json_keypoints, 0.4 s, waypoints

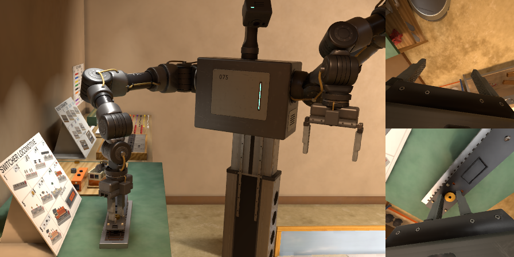R 533 -238 69, 0 0 -100, -100 3 0, 31. L 439 367 349, 0 0 -100, 0 100 0, 110. Base. Camera 1477 489 605, -88 -44 -21, -45 89 4
{"right": {"points": [533.3, -238.2, 189.3, 558.9, -239.1, 69.3, 507.5, -237.6, 69.3]}, "left": {"points": [439.4, 366.6, 469.2, 439.4, 431.6, 349.2, 439.5, 301.6, 349.2]}, "base": [0.0, 0.0, 0.000]}

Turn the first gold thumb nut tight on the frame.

{"right": {"points": [534.1, -238.0, 189.1, 548.6, -217.2, 69.0, 519.2, -259.4, 69.2]}, "left": {"points": [439.6, 366.6, 469.0, 439.6, 431.6, 349.0, 439.6, 301.6, 349.0]}}
